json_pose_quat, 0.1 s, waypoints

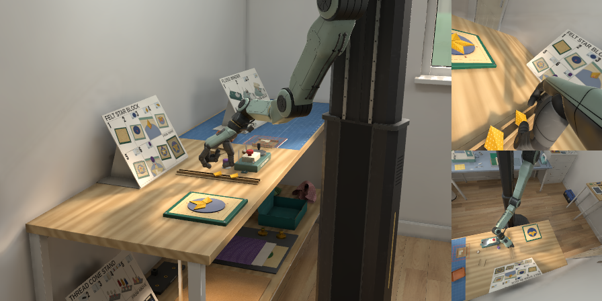R -49 -567 38, 6 2 -100, 75 -66 3, 25, tips 23 26 129, 23 87 131, 8 52 89, -14 48 80. Base. Camera 1577 791 746, -75 -60 -29, -63 78 0
{"arm": {"position": [-0.049, -0.567, 0.038], "rotation": [0.004, 0.911, 0.411, 0.032], "gripper": 0.025, "thumb": [0.023, 0.026, 0.129], "index": [0.023, 0.087, 0.131], "middle": [0.008, 0.052, 0.089], "ring": [-0.014, 0.048, 0.080]}, "base": [0.000, 0.000, 0.000]}

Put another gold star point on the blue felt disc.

{"arm": {"position": [-0.052, -0.569, 0.035], "rotation": [0.002, 0.911, 0.412, 0.035], "index": [0.023, 0.087, 0.130], "middle": [0.008, 0.053, 0.089]}, "base": [0.001, 0.000, 0.000]}
